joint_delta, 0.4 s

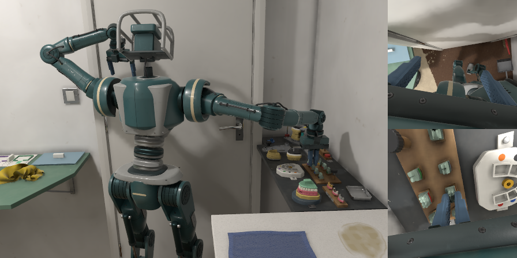R joints 102 112 -112 83 -94 79 -47, 209 -678 41, 0 -1 -100, -35 94 -1, 10. L joints 14 126 56 129 148 -100 61, 193 221 423, 31 6 -95, -3 -100 -7, 110. Torso joints 470. Base. Camera -1253 -658 632, 90 33 -29, 33 -94 -3

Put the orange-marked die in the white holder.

R496503522505499518500490 L500499500501500500500500 B500500500
